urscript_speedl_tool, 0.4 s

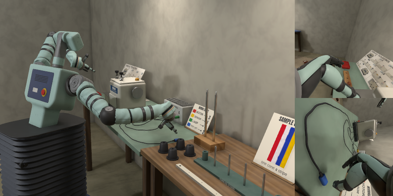R 143 573 1600, 52 82 21, -38 0 93, 27, tips 13 12 104, 13 67 106, 5 36 62. L -408 334 2203, 67 51 54, 64 -1 -77, 81, tips 13 10 103, 18 -89 104, 3 -89 105. Base. Camera 613, 0 24 97, 100 0 0

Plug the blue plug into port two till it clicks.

speedl(in_tool([0.035, -0.042, 0.011, 0.00, 0.00, 0.00]), a=5) # right
rq_move(170) # right
set_thumb([0.000, 0.000, 0.000]) # right
set_index([0.000, 0.000, 0.000]) # right
set_middle([0.000, 0.000, 0.000]) # right
speedl(in_tool([0.000, 0.000, 0.000, 0.00, 0.00, 0.00]), a=5) # left
rq_move(0) # left
set_thumb([0.000, 0.000, 0.000]) # left
set_index([0.000, 0.000, 0.000]) # left
set_middle([0.000, 0.000, 0.000]) # left
set_base([0.000, 0.000, 0.000])
